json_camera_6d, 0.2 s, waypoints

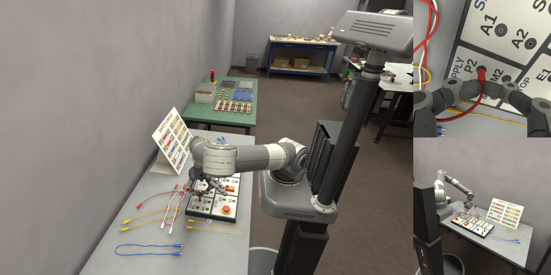R -34 296 1282, 0 92 39, 99 -6 15, 1, tips 0 -14 158, 30 125 157, 0 10 161, -30 125 157. Base. Camera 1844, 2 -86 -51
{"arm": {"position": [-0.034, 0.296, 1.282], "rotation": [-0.157, -0.389, 0.908, 0.988, -0.058, 0.146], "gripper": 0.001, "thumb": [0.000, -0.014, 0.158], "index": [0.030, 0.125, 0.157], "middle": [0.000, 0.010, 0.161], "ring": [-0.030, 0.125, 0.157]}, "base": [0.000, 0.000, 0.000]}

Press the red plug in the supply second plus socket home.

{"arm": {"position": [-0.034, 0.302, 1.284], "rotation": [-0.157, -0.389, 0.908, 0.988, -0.059, 0.145], "gripper": 0.000, "thumb": [0.000, -0.011, 0.156], "index": [0.030, 0.122, 0.159], "middle": [0.000, 0.004, 0.157], "ring": [-0.030, 0.122, 0.160]}, "base": [0.000, 0.000, 0.000]}
